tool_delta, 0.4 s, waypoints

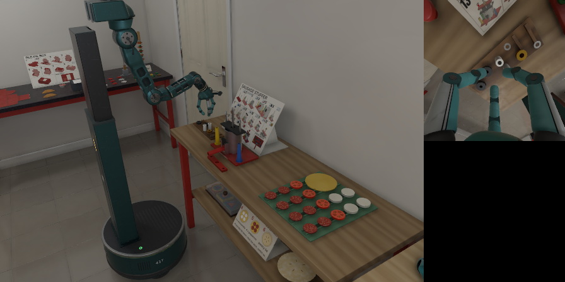R -66 798 1905, 5 100 -8, -71 -2 -70, 36, tips 0 -26 152, 23 13 152, -22 13 153. Base. Camera 906, -2 46 89, 100 5 0

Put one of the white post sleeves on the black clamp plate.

R517508538501489516501t500500500i500500500m500500500 B500500500
